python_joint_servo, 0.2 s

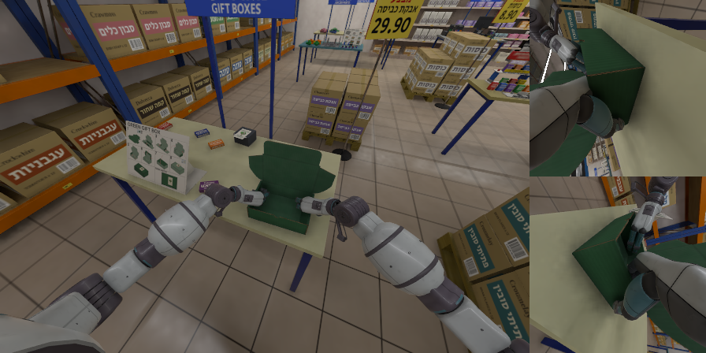R joints 35 40 -39 108 44 -44 -52, 672 -130 814, 60 -8 -80, 17 98 3, 28, tips 15 41 151, 28 92 154, 6 88 155. L joints 33 35 -33 101 59 -37 -98, 724 124 817, 84 -6 -54, 13 99 10, 4, tips 23 -50 152, 30 -75 152, 6 -74 156. Torso joints 522. Base. Head 8 45. Camera 161 11 1499, 70 10 -71, 14 -99 0
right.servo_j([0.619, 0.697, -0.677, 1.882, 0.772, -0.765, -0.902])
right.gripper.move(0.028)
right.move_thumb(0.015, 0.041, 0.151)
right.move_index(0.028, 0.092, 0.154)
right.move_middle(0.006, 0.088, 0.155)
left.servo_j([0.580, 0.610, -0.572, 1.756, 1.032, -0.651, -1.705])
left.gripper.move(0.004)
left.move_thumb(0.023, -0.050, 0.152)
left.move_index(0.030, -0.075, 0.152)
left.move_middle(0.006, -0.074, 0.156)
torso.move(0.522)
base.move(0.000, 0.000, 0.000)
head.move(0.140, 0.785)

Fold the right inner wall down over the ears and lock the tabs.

right.servo_j([0.625, 0.665, -0.678, 1.880, 0.686, -0.830, -0.846])
right.gripper.move(0.016)
right.move_thumb(0.021, 0.048, 0.150)
right.move_index(0.028, 0.094, 0.154)
right.move_middle(0.005, 0.090, 0.155)
left.servo_j([0.561, 0.613, -0.582, 1.738, 1.084, -0.557, -1.809])
left.gripper.move(0.000)
left.move_thumb(0.025, -0.077, 0.140)
left.move_index(0.029, -0.066, 0.149)
left.move_middle(0.007, -0.058, 0.149)
